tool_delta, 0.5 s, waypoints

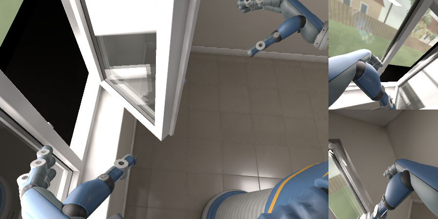R 317 600 648, -87 49 2, -13 -27 95, 154, tips 26 -17 196, 37 167 199, 7 168 200, -22 168 194. L -145 520 150, 14 59 80, 99 -11 -8, 154, tips 26 17 196, 37 -167 199, 7 -168 200, -22 -168 194. Camera 2264, 4 88 47, 100 -4 0

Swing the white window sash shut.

R500500499 L446529542481518502462t500478501i500524501m500523500r500523500
